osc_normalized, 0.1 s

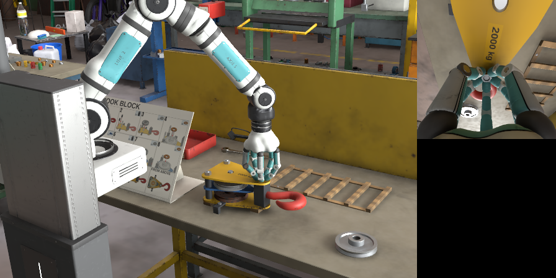R 434 -320 114, 0 0 -100, 70 -71 0, 15, tips 0 -16 146, 15 -4 145, 8 13 145, -9 12 145, -14 -5 145. Base. Camera -907 -1144 833, 74 57 -35, 59 -80 -4

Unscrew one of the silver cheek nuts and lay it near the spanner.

[0.000, 0.000, 0.000, 0.001, -0.001, 0.314, 1.00, 0.000, 0.000, 0.000, -0.004, -0.006, 0.000, 0.000, 0.000, 0.000, 0.000, 0.000, 0.000, 0.000, 0.000, 0.000, 0.000, 0.000, 0.000]
